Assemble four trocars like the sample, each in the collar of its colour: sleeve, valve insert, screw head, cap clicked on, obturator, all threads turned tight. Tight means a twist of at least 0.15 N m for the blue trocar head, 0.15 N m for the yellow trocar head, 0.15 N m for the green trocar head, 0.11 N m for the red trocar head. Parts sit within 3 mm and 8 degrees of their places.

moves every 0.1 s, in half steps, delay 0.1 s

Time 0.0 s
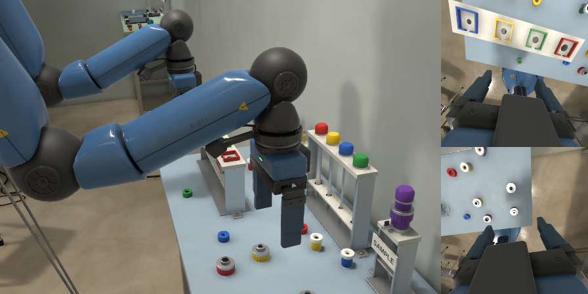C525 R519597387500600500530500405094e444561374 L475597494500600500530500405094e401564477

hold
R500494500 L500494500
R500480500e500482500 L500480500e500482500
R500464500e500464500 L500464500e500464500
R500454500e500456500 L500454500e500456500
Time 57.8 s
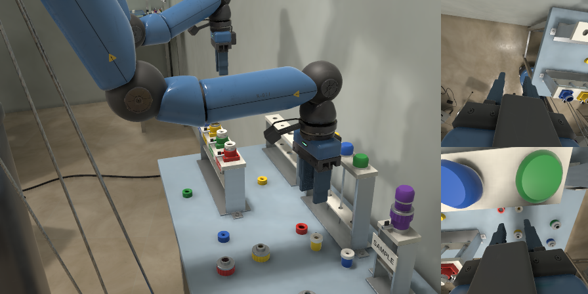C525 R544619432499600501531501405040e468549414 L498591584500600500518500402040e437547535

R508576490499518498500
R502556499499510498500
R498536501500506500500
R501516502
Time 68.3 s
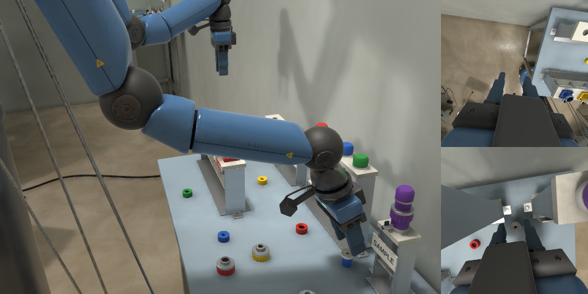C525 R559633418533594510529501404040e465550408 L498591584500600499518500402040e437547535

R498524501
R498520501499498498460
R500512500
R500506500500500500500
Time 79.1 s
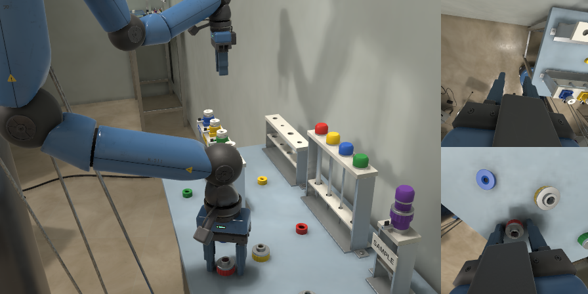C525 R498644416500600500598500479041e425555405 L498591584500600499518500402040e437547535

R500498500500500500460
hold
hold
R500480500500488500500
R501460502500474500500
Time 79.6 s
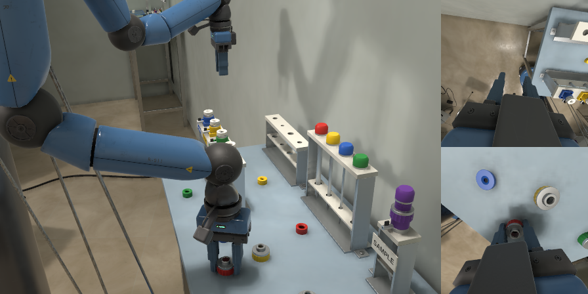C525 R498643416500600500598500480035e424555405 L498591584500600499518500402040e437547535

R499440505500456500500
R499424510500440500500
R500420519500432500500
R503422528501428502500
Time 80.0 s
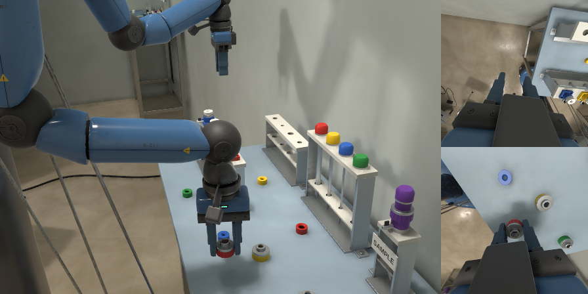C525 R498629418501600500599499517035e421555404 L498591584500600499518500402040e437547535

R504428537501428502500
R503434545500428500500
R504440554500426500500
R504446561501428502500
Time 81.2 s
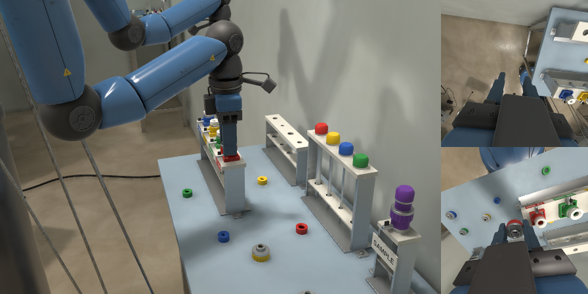C525 R502597463500600499474501597035e443555414 L498591584500600500518500402040e437547535

R504484554503460501500
R503490533501474502500
R501494513500488500500
R499498503
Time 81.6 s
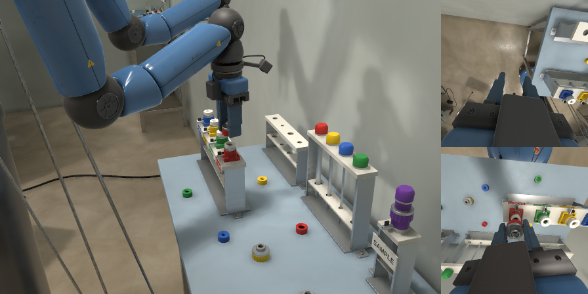C525 R503594474500600500449500586035e447554419 L498591584500600499518500402040e437547535

R500500500502500499500
hold
hold
R497514499
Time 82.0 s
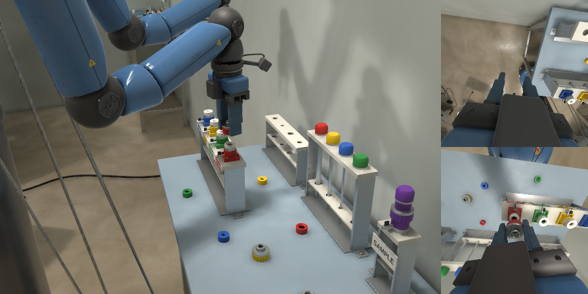C525 R503594474500600500448500586035e447554419 L498591584500600499518500402040e437547535

R496528498
R496530498
R499522498
R500518500
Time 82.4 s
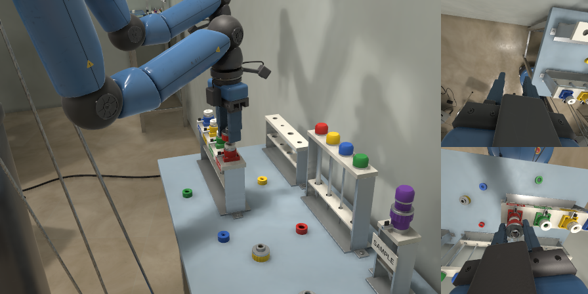C525 R502600474500600500448500586035e446554418 L498591584500600499518500402040e437547535

R500516500
R500516500
R500514500
R500508500
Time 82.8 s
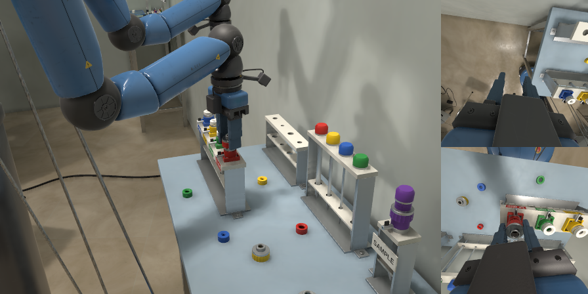C525 R502604474500600500448500586035e446554418 L498591584500600499518500402040e437547535

hold
hold
hold
R500504500502550499500
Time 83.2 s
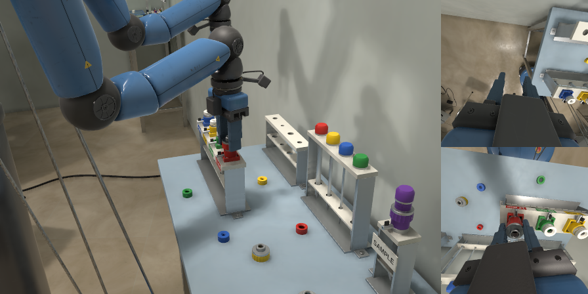C525 R502604474500600500449500586035e446554418 L498591584500600500518500402040e437547535

R500504500502600499500
R500504500500616500500
R500504500500618500500
R500504500500618500500
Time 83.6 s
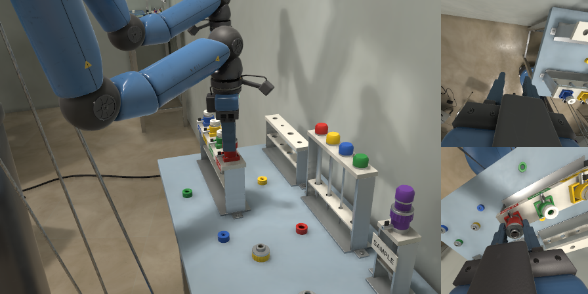C525 R502604474501600500526500596035e446554418 L498591584500600499518500402040e437547535

R500504500500618500500
R499504498502618499500
R499504498502620499500
R499504498500620500500
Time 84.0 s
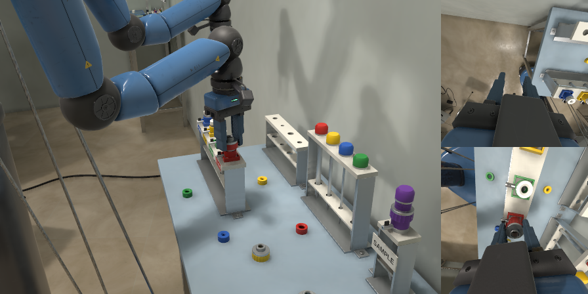C525 R502604474501600500592499540035e445554418 L498591584500600499518500402040e437547535

R499504498498618501500
R499504498500618500500
R499504498500618500500
R499504498501618502500
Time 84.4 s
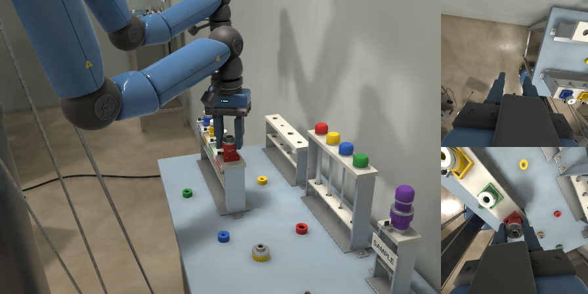C525 R502604474501600499589499454035e446554418 L498591584500600499518500402040e437547535

R499504498501620502500
R499504498500620500500
R497504499500618500500
R497504499500618500500
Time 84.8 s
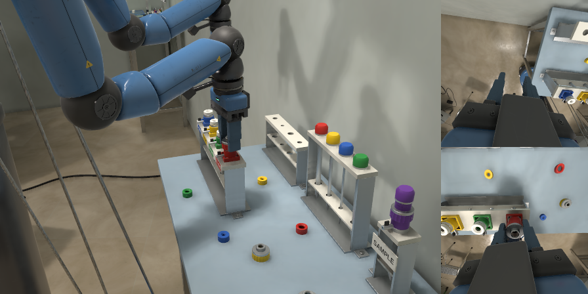C525 R502604474500600500520500402035e446554418 L498591584500600499518500402040e437547535

R497504499501618502500
R497504499501618502500
R498504501500620500500
R498504501500620500500
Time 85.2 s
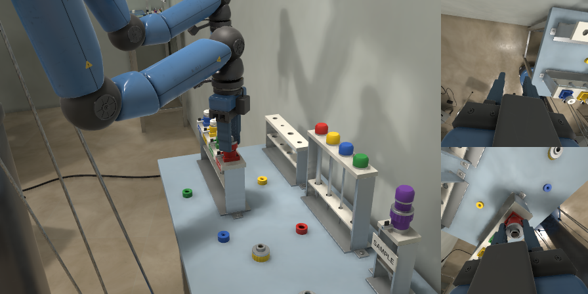C525 R502604473500600500436500423035e446554418 L498591584500600500518500402040e437547535

R498504501501618502500
R498504501501618502500
R498504501500618500500
R501504502500618500500
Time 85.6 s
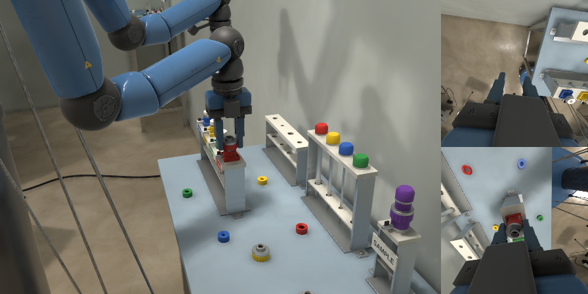C525 R502604473500600500400500501035e446554418 L498591584500600500518500402040e437547535

R501504502500610500500
R501504502500570500500
hold
hold
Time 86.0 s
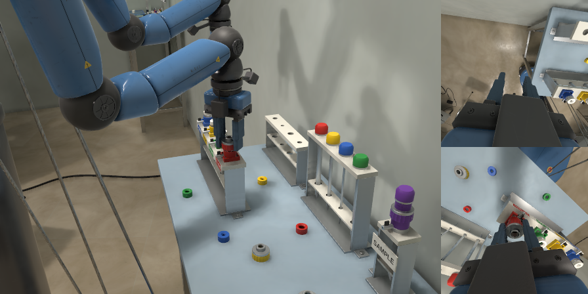C525 R502604473500600500414500552035e446554418 L498591584500600500518500402040e437547535

R501504502502502499500
hold
hold
R501504502500502500510
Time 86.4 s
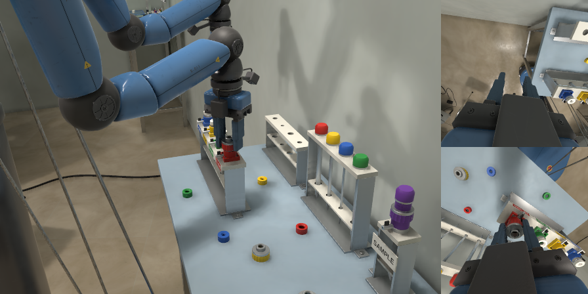C525 R502604473500600500415500552035e445554418 L498591584500600500518500402040e437547535

hold
hold
R501504502500490500500
R500500500500448500500
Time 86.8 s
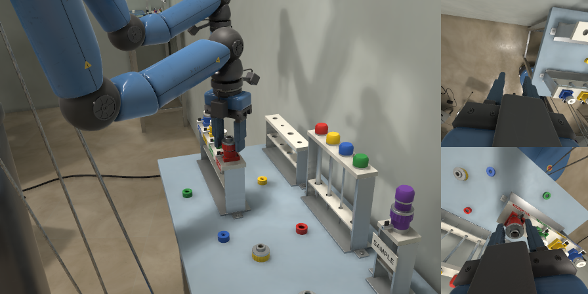C525 R502605474500600500414500550045e446554418 L498591584500600499518500402040e437547535

R500498500500406500500
R499498498500388500500
R499500498500384500500
R500500500500382500500
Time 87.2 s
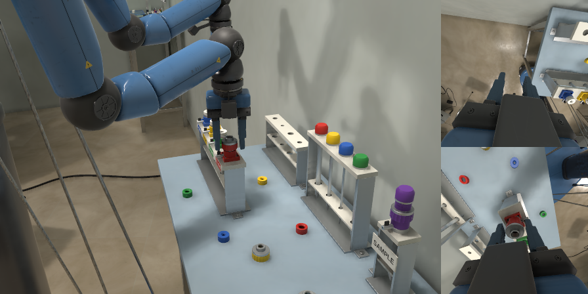C525 R502605473500600500403500474045e446554418 L498591584500600499518500402040e437547535

R500500500500382500500
R500500500500382500500
R500500500500382500500
R500498500498384501500
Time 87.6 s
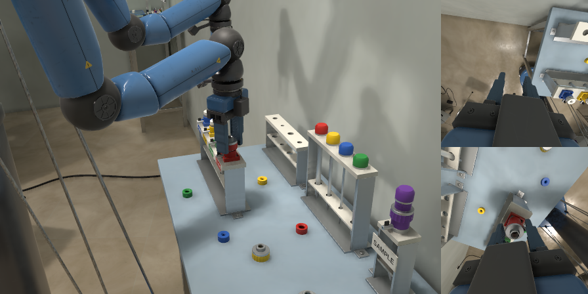C525 R502605474500600500460500408045e446554418 L498591584500600499518500402040e437547535

R500498500498384501500
R500500500500382500500
R499500498500382500500
R499500498500384500500
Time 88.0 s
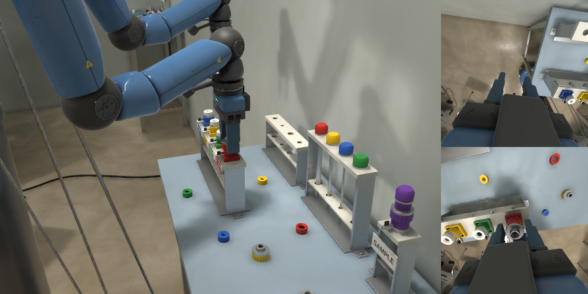C525 R502605473500600499546500411045e446554418 L498591584500600499518500402040e437547535

R500500500500384500500
R500500500500382500500
R500500500500382500500
R500500500500382500500
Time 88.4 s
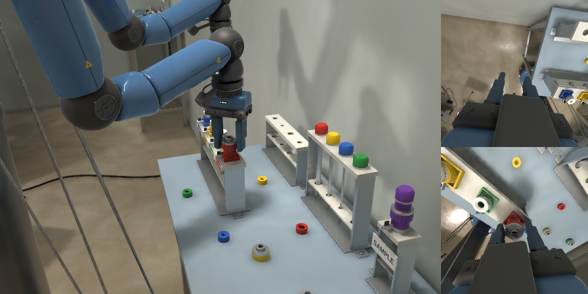C525 R502605473500600500598500480045e446554418 L498591584500600499518500402040e437547535

R500498500500382500500
R500498500500384500500
R500500500499384498500
R498500501499382498500
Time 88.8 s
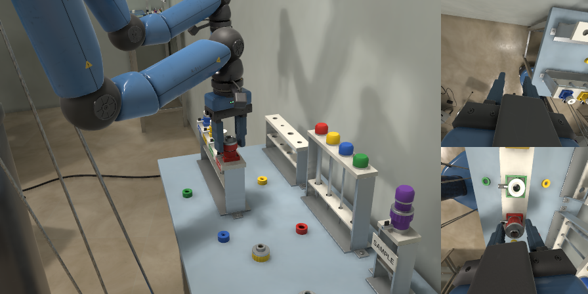C525 R502605473501600500577500564045e446554418 L498591584500600499518500402040e437547535

R498500501500382500500
R500500500500382500500
R500500500500384500486
R500498500500384500500
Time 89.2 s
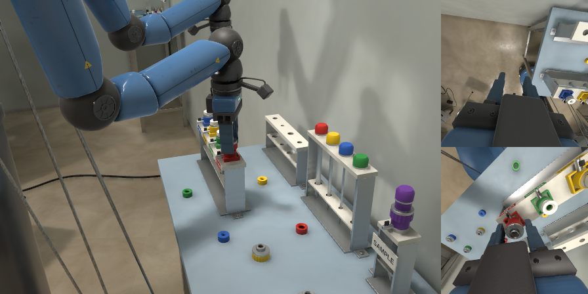C525 R502605474501600500499500600045e445554417 L498591584500600499518500402040e437547535

R500498500500390500500
R500500500500432500500
R500500500500484500500
R499500498500546500500
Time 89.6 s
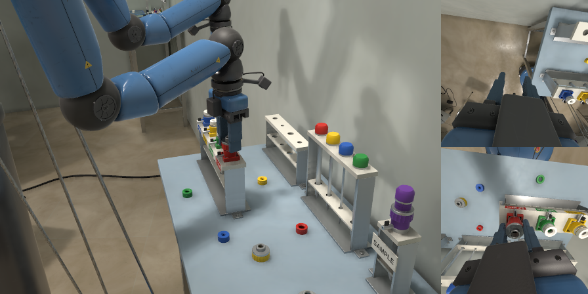C525 R502604474500600501450500587036e446554418 L498591584500600499518500402040e437547535

R499500498500594500494
R500500500500614500500
R500500500500616500500
R500500500500618500500
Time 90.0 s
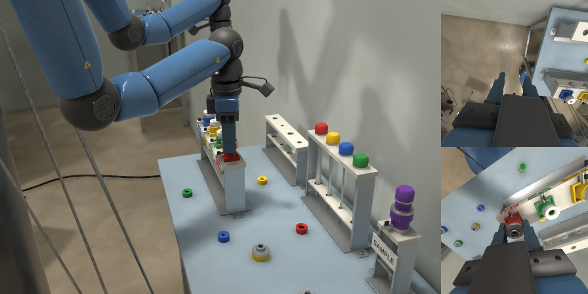C525 R502604473501600500527500596036e445554417 L498591584500600500518500402040e437547535

R500500500500618500500
R500500500500618500500
R500500500500616500500
R500500500500616500500
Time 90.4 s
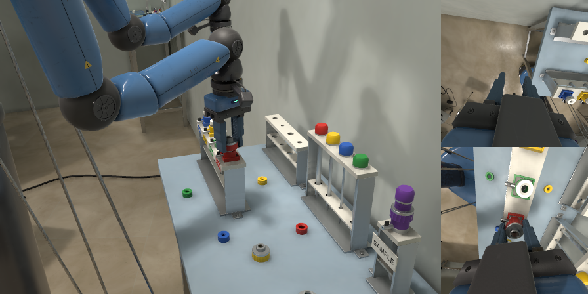C525 R502605473500600499592500540036e445554418 L498591584500600499518500402040e437547535

R501500502500618500500
R501500502500618500500
R500500500500618500500
R500500500502618499500
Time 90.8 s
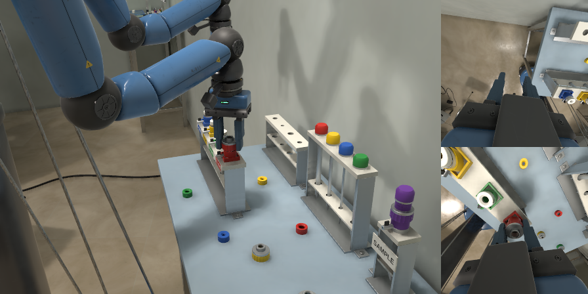C525 R502605473500600499588500453036e446554418 L498591584500600500518500402040e437547535

R500500500502616499500
R500500500500616500500
R500500500500618500500
R500500500500618500500
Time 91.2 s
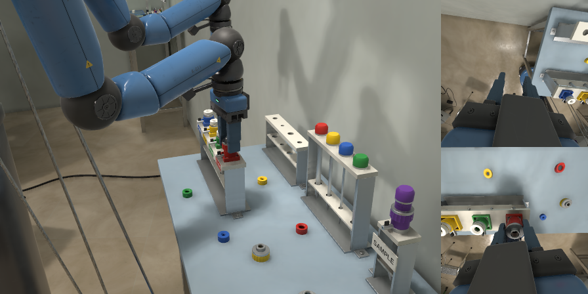C525 R502605474499600499519499402036e446554418 L498591584500600499518500402040e437547535

R500500500500618500500
R500500500500618500500
R500500500500618500500
R500500500500616500500
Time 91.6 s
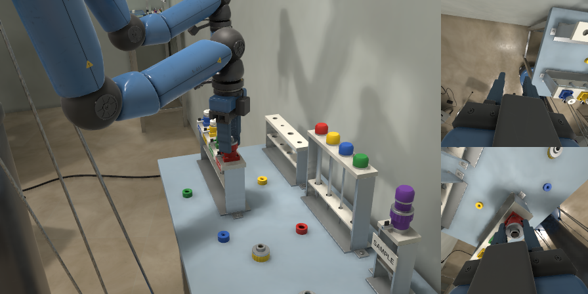C525 R502605474499600500435499424036e446554418 L498591584500600499518500402040e437547535

R500500500500616500500
R500500500500618500500
R500500500500618500500
R500500500500616500500
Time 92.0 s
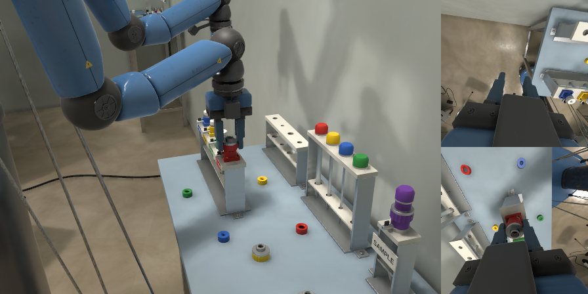C525 R502605474499600501400499502036e446554418 L498591584500600499518500402040e437547535

R499500498500610500500
R499500498500568500500
R499500498500524500500
hold
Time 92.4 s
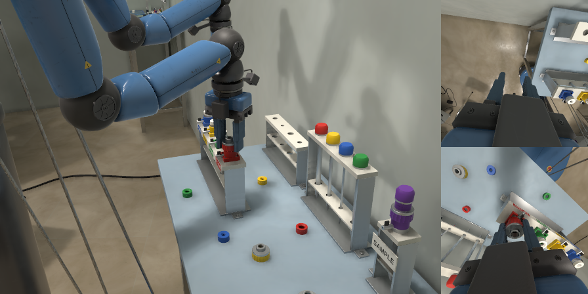C525 R502605474500600501415499552036e445554417 L498591584500600499518500402040e437547535

hold
R500500500500500500510
R500500500500502500509
hold
R500500500500490500500
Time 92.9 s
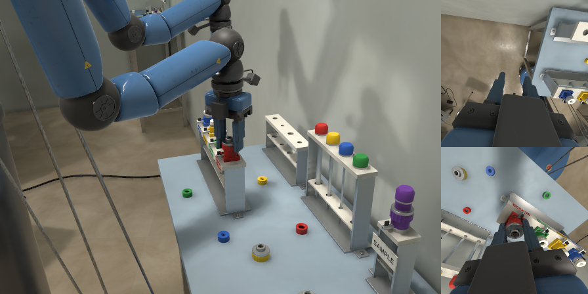C525 R502605474500600501415499553040e445554417 L498591584500600499518500402040e437547535

R500500500500448500500
R500500500500406500500
R499500498499386498500
R497498499499384498500
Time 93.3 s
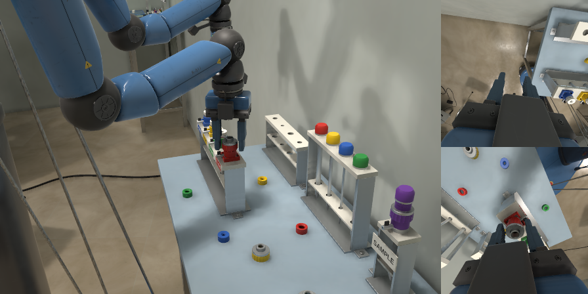C525 R502605473500600501400500496045e445554417 L498591584500600499518500402040e437547535

R498498501500384500500
R500500500500382500500
R500500500500382500500
R500500500500382500500
